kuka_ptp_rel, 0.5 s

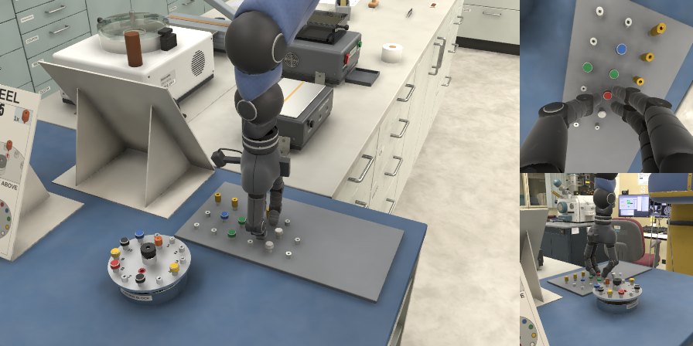R joints 93 18 -125 96 -61 -2 -108, 736 -81 34, 0 -9 -100, 8 -99 9, 15, tips 0 -19 176, 15 18 178, -15 18 178. Torso joints 875. Base. Camera 490 667 659, 27 -79 -55, -95 -32 0

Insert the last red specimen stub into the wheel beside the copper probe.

GRIP(6.3)
SET_thumb({thumb_x 0.0, thumb_y 2.1, thumb_z 0.2})
SET_index({index_x 0.0, index_y -3.9, index_z -0.6})
SET_middle({middle_x 0.0, middle_y -8.2, middle_z 0.0})
